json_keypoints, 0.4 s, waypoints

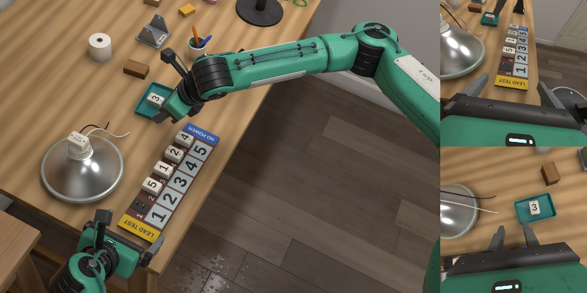R 731 -363 75, 50 -8 -86, -17 -99 0, 41. L 686 -71 55, -14 -81 -57, -99 16 1, 110. Camera 518 323 985, 5 -57 -82, -95 -28 14
{"right": {"points": [671.0, -353.8, 178.7, 735.8, -333.6, 75.2, 725.8, -393.3, 75.0]}, "left": {"points": [702.3, 25.8, 123.1, 621.6, -60.7, 55.1, 749.4, -82.0, 54.0]}}

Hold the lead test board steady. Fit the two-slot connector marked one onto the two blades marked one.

{"right": {"points": [602.4, -226.1, 171.7, 667.0, -205.6, 68.1, 657.1, -265.3, 67.8]}, "left": {"points": [702.3, 25.7, 123.1, 621.5, -60.7, 55.2, 749.7, -82.1, 54.1]}}
